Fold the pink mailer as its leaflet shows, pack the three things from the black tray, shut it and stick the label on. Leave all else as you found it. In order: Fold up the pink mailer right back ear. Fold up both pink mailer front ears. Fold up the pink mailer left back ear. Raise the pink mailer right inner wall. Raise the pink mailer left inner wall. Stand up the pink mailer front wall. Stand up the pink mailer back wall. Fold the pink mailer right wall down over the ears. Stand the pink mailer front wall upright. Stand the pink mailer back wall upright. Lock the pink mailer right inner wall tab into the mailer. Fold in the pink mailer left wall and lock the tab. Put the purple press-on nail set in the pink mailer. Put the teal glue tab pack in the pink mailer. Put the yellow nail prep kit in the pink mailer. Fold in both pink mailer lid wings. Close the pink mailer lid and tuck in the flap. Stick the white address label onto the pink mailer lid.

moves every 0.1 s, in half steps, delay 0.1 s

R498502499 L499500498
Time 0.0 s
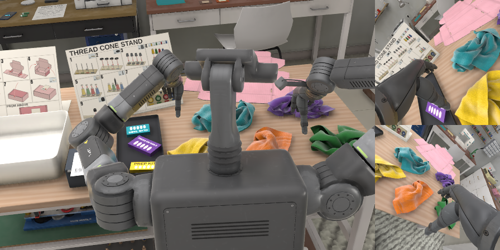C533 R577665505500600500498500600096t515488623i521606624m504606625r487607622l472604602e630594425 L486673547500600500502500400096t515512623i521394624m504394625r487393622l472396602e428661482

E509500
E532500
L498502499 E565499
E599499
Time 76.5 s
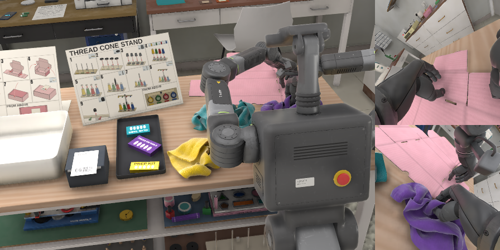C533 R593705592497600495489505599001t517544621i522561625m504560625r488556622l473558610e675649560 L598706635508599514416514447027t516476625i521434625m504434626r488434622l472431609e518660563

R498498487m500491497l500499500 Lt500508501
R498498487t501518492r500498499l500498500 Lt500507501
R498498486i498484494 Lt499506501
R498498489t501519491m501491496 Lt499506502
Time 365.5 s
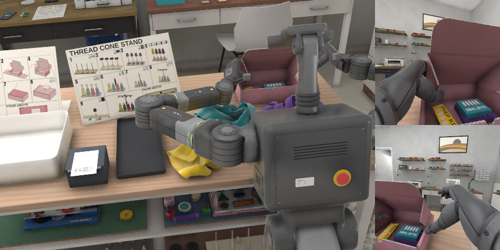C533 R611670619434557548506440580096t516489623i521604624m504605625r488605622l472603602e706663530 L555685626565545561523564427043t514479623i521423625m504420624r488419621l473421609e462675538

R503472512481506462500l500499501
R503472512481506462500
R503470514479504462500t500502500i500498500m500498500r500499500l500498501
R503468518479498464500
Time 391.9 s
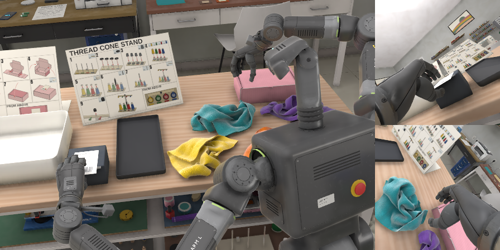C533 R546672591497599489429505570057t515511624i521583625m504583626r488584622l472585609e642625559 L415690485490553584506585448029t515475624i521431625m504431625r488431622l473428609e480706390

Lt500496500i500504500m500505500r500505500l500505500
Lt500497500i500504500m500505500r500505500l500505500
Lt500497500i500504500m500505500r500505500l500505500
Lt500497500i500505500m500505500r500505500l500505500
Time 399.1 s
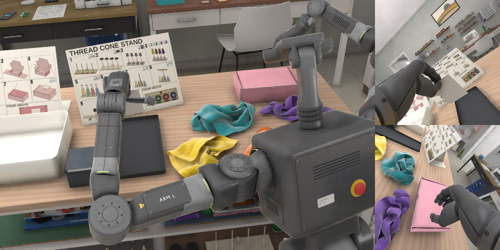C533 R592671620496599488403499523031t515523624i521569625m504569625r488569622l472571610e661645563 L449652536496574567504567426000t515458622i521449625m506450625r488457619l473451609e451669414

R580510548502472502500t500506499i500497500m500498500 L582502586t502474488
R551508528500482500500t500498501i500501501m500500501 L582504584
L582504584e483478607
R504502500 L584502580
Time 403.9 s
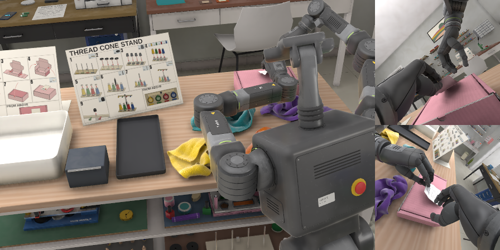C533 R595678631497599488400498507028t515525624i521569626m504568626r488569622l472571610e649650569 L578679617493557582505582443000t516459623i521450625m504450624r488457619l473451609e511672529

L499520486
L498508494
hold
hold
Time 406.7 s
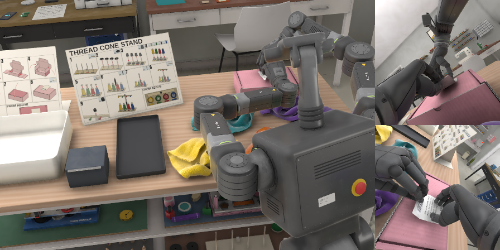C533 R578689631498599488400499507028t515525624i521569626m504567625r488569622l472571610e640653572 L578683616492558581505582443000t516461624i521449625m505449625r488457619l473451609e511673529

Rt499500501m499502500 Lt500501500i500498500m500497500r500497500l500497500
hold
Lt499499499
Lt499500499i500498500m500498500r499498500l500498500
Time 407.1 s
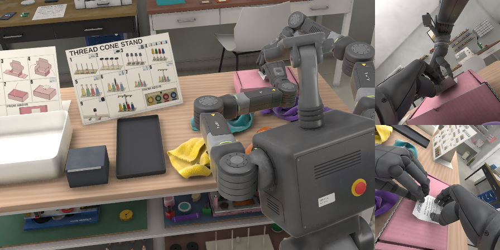C533 R578689631498599488400499507028t515525625i521569626m503568625r488569622l472571610e641653572 L578683616492558581505582443003t516465625i521447625m505447625r488454619l473447609e511673529

Lt499501499i500495500m500495500r499491501l499493500
Rm501501500 Lt499502499m499495500r500491501l499491500
Lt498501499i500496500m499496500r500490502l500494500
Rt499499500 Lt498503499i500496500m499496500r500491502l500494500
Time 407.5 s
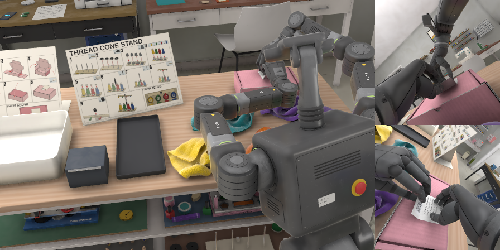C533 R578689631498599488400499507028t515525625i521569626m504569625r488569622l472571610e641653572 L578683616493558581505582443011t516468624i521442625m504442625r488445620l472440609e511673529

Lt498502500i500496501m500496501
Rm500501501 Lt498504500i500495501m500495501r500494500l500495500
Lt498504500i500496500m500496500r500496500l500496500
Lt498504500i500496500m500496500r500496500l500496500
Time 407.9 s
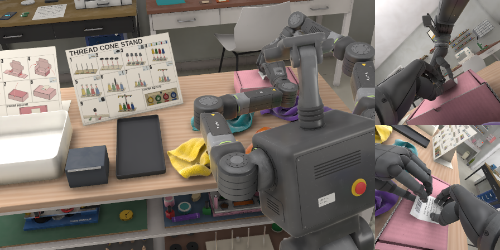C533 R578689631498599488400499507028t515525625i521569626m504569625r488569622l472571610e641654572 L579683616493557582505582443020t515472624i521437626m504437626r487437621l473435609e511673529

L498504494t498505500i500496500m500496500r500496500l500496500
Rt498499499 L498506490m500497500
Rm499501501 L499506482
L497502478t499501500
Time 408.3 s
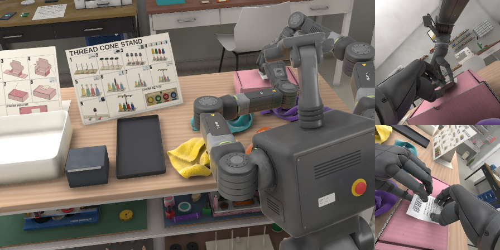C533 R578689631497599488400498507028t515525624i521569626m504568625r488569622l472571610e641654572 L579684614492557582505582443029t515477624i521433625m504433625r487433621l473430609e510674529

Rt499500500 L487498473
L473494475t501498500
Rt501501501 L451492482t501496500e452488490
Rm500502502 L435490487t501498500i500498500m500498500r500498500l500498500e441484483
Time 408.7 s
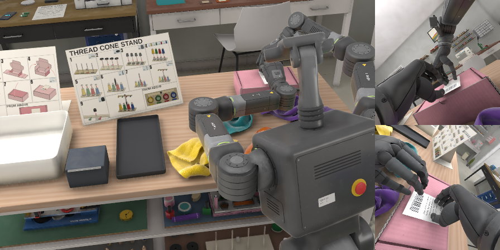C533 R577689631497599488400498507028t514525624i521569626m504568625r488569622l472571610e641654572 L575683610493557582505582443029t514477624i521433625m504433625r487432621l473430609e506674528

L422486490e433484479
Rt501500500 L422484492t500503500i500497500m500497500r500496500l500497500e433486475
L430488495t500504500i500496500m500497500r500496500l500497500e441490475
Rm500503502 L440490497t500503500i500497500r500497500e453490478
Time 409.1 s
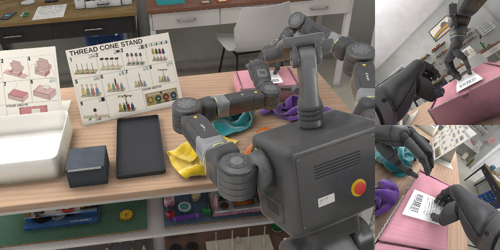C533 R577689631497599488400498507028t515525625i521569626m504567625r488569622l472571610e641654572 L561680609493557582505582443031t515476624i521430626m504430625r487429621l473428609e494672524

L448492498t501504500i500495500m500495500r500496500l500495500e459492480
L450492498t501502500i500498500m500497500r500498500l500497500e461492480
L450492498t500505500i500495500m500495500r500495500l500494500e463492478
Rm499504502 L454490498e467490478
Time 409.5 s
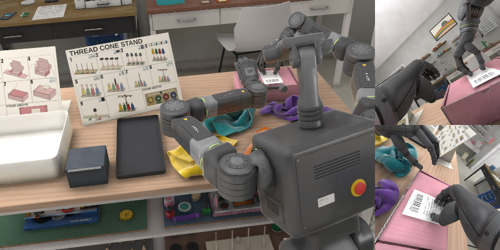C533 R577689631497599488400498507028t515525624i521569626m504568625r488569622l472571610e641654572 L550678608493558581505582443039t515480624i521426626m504426625r487425621l473423609e485671520

L470494497m500497500
hold
hold
hold
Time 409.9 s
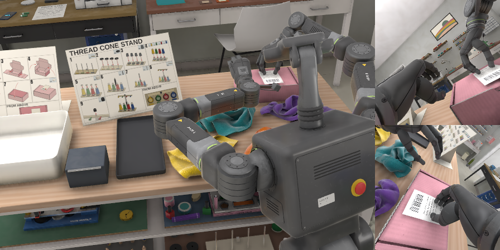C533 R578689631497599488400498507028t515525624i521569626m504568625r488569622l472571610e641654572 L545677608493557581505582443046t515483624i521422626m504422625r487422621l473419609e480670516

Rm500504502
hold
L498502500
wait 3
R500500498
R500490498
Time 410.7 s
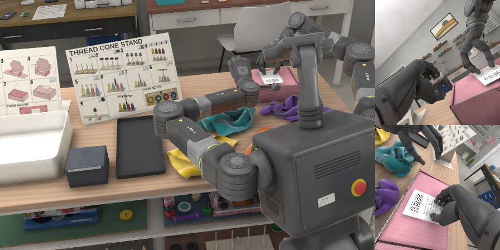C533 R578689631497599488400498507028t515525624i521569626m504568625r488569622l472571610e641654572 L545677608492558581505582443046t515483624i521422626m504422625r487422621l473419609e480670516

R500480496m499504502
R498474492m500501500
R501480472m500498499
R502490450m501497498e547482486
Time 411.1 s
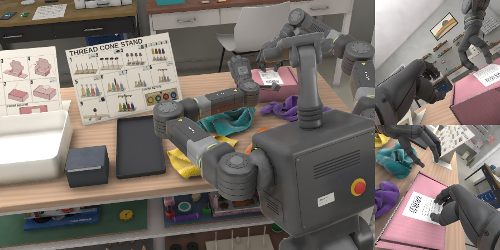C533 R578685630498599488400499507030t515525624i521569626m504572627r488569622l472571610e640652572 L545677609493558581505582443046t515483624i521422626m504422625r487422621l473419609e480670516

R505496432
R505500430m500498499
R503512446
R500522466
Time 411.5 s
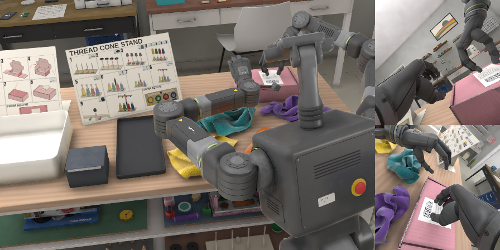C533 R579684618498599488400499507028t515525624i521569626m504569625r488569622l472571610e652650568 L545677608493557581505582443046t515483624i521422626m504422625r487422621l473419609e480670516

R499524484
R500522494
R500518498
R498516498
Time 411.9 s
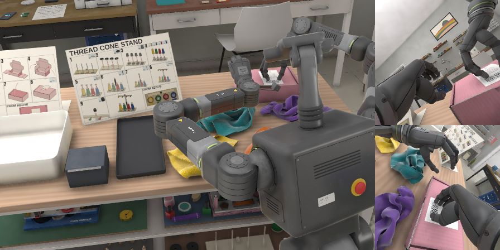C533 R579688616498599488400499507028t515525624i521569626m504568625r488569622l472571610e657652567 L545677609492558581505582443046t515483624i521422626m504422625r487422621l473419609e480670516

R498510496
hold
Rm500501501
hold
Rm500502501
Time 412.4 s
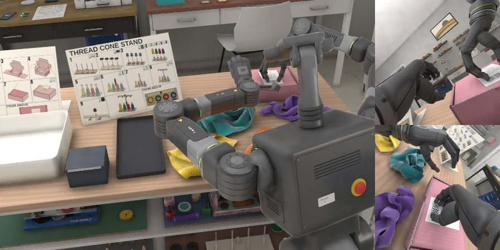C533 R578689616497599488400498507028t515525624i521569626m504567625r488569622l472571610e657652567 L545677608492558581505582443046t515483624i521422626m504422625r487422621l473419609e480670516

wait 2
R500488498 L496490496t500503500i500497500m500497500r500497500l499498500
R502468498 L492478494i500498500m500498500r500498500
R510452498e490478500 L490468492t500505500i500495500m500495500r500495500l500495500
R522450501t500497500i500502500m500502500r500502500l500503500e496474494 L490470490t500502500i500498500m500498500r500498500l500498500
R536462506t500496500i500504500m500503500r500504500l500504500 L490470490t500506500i500495500m500495500r500494500l501497500
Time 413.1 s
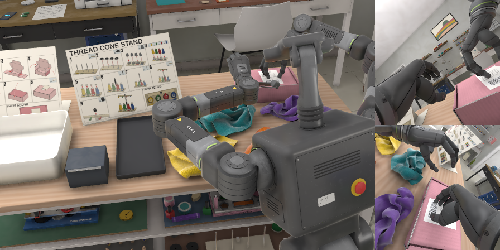C533 R579684616498599488400499507029t515525624i521569626m504569625r488569622l472571610e656651567 L544673608492558581505582443051t515486624i521420626m504420625r487419621l472417609e479668516

R544470508t500498500i500502500m500502500r500502500l500502500 L490468492t500502500i500498500m500498500r500498500l500499500
R548484506t500495500i500505500m500504500r500505500l500504500 L490472492t500506500i500494500m500494500r500494500l500495499
R548482508t500498500i500502500m500502500r500502500l500502500 L490472492t501502500i500498500m500498500r500499500l500498500e494476494
R548482508t500494500i500506500m500506500r500506500l500506500 L490470492t501507500i500494500m500494500r500494500l500496499e494474494
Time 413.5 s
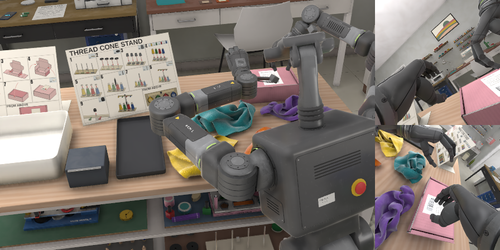C533 R587678618498599488400499507035t515522624i521572626m504572626r488573622l472574610e659648565 L542667607493558581505582443060t514491624i521416626m504415625r487415621l473413609e477665514

R548480508t500499500i500501500m500501500r500501500l500502500 L490470490t500502500i500498500m500499500r500498500l500498500e494476494
R548482508t500494500i500506500m500506500r500506500l500506500 L490470492t500507500i500494500m500494500r500493500l500495498e494480494
R548482508t500498500i500501500m500501500r500501500l500501500 L490470492t500502500i500498500m500498500r500498500l500498499e496480494
R548482508t500493500i500506500m500507500r500507500l500506499 L490470492t500507500i500494500m500493500r500494500l500494498e496480492
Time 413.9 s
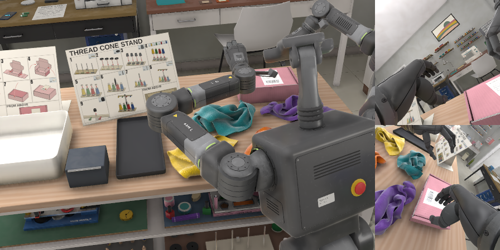C533 R597674620498599488400498507044t515518625i521576626m504576626r488577622l472579610e661648564 L541661605493558581505582443070t515496624i521411626m504411626r487410622l473409608e476660513

R548480508t500499500i500501500m500501500r500501499l500501499 L490474492e498482494
R548480506t500494500i500506500m500506500r500506499l500506500 L494482494t500504500
R546484506t500495500i500505500m500505500r500505500l501503500
R530490503 L498500498
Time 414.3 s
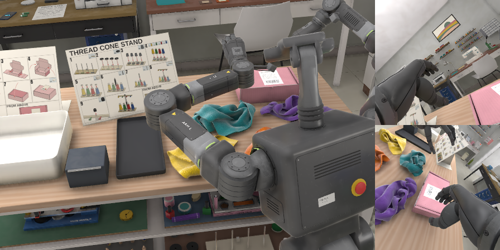C533 R607670622498599488400498507053t515513625i521581626m504581626r488581621l472584609e663647563 L539656604492558581505582443083t515502624i521405626m503404626r487404622l473403606e475657511

R512496501l500502500
hold
hold
hold
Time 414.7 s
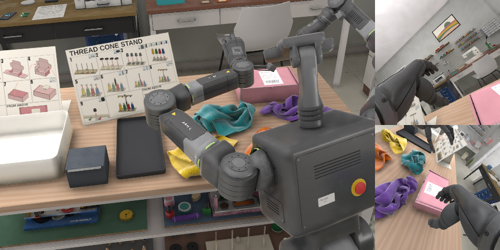C533 R611669623498599488400499507062t514508625i521585626m504586626r488586622l472588609e663647563 L539656604493558581505582443083t515503624i521405626m503404626r487404622l473403606e475657511

hold
hold
hold
hold
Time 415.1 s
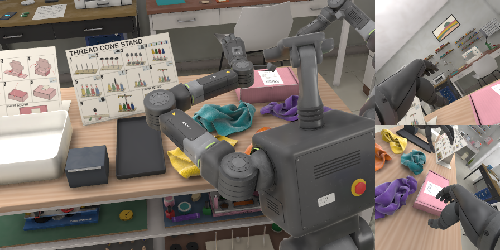C533 R611669623498599488400499507062t514508625i521585626m504586626r488586622l472588609e663647563 L539656604492558581505582443083t515503624i521405626m503404626r487404622l473403606e475657511

hold
hold
hold
hold
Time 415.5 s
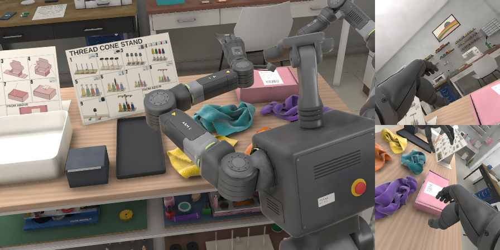C533 R611669623498599488400499507062t514508625i521585626m504586626r488586622l472588609e663647563 L539656604492558581505582443083t515503624i521405626m503404626r487404622l473403606e475657511

done
